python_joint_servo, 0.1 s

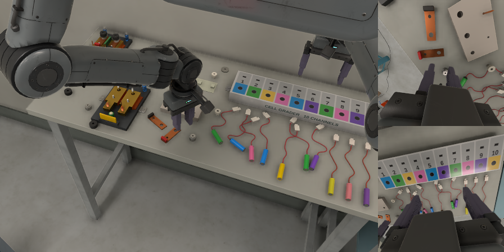R joints -9 2 -15 102 -4 -93 19, 367 -153 185, 0 0 -100, 0 -100 0, 94. L joints -30 18 -26 100 -2 -66 85, 173 175 61, 0 0 -100, 79 -62 0, 29. Torso joints 751. Base. Camera -435 -39 819, 61 20 -77, 33 -94 2
right.servo_j([-0.154, 0.037, -0.254, 1.785, -0.070, -1.627, 0.326])
right.gripper.move(0.094)
left.servo_j([-0.523, 0.306, -0.448, 1.744, -0.038, -1.148, 1.478])
left.gripper.move(0.029)
torso.move(0.751)
base.move(0.000, 0.000, 0.000)

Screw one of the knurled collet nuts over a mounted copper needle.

right.servo_j([-0.154, 0.036, -0.253, 1.785, -0.070, -1.627, 0.325])
left.servo_j([-0.492, 0.273, -0.527, 1.704, 0.086, -1.149, 1.524])
